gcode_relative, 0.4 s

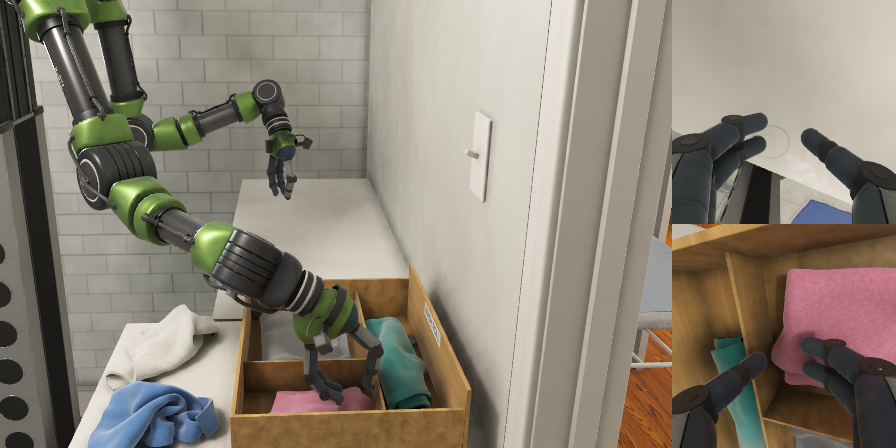R 580 -632 68, 34 0 -94, -94 0 -34, 30, tips 0 -24 146, 12 23 147, -12 24 147. L 481 188 118, 2 -3 -100, 42 -91 4, 29, tips 0 24 145, 12 -23 146, -12 -23 147. Base. Camera 494 -1484 602, 7 94 -32, 100 -7 1

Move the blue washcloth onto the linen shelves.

T1 G91 G1 X-7.7 Y-1.4 Z24.9 A0.4 B4.5 C0.5 S30.3
T2 G91 G1 X0.0 Y0.0 Z0.0 A0.0 B0.0 C0.0 S29.6
